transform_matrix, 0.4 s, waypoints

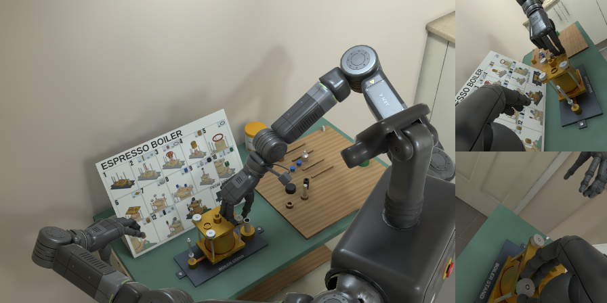R 443 -87 155, 2 3 -100, 44 90 3, 16, tips 15 31 125, 24 64 126, 6 62 125, -10 42 56, -22 41 51. L 596 194 208, -4 -28 -96, 10 95 -28, 96, tips 15 12 123, 21 -106 124, 4 -106 125, -13 -107 122, -28 -104 102. Base. Camera -147 727 1281, 45 -60 -66, -83 -56 -6
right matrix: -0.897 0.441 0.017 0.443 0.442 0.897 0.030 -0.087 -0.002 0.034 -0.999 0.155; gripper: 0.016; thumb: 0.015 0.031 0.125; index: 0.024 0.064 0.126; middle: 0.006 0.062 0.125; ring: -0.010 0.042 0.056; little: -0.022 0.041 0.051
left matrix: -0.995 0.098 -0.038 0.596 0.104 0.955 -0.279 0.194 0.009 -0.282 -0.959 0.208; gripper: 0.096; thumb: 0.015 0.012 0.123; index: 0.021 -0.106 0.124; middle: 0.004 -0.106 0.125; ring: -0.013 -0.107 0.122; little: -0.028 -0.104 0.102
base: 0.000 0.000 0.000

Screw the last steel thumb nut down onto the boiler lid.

right matrix: -0.701 0.713 0.023 0.442 0.713 0.701 0.023 -0.086 0.000 0.033 -0.999 0.154; gripper: 0.001; thumb: 0.017 0.048 0.120; index: 0.023 0.055 0.123; middle: 0.006 0.057 0.123; ring: -0.011 0.043 0.056; little: -0.021 0.041 0.052
left matrix: -0.995 0.097 -0.037 0.596 0.104 0.954 -0.281 0.194 0.008 -0.283 -0.959 0.209
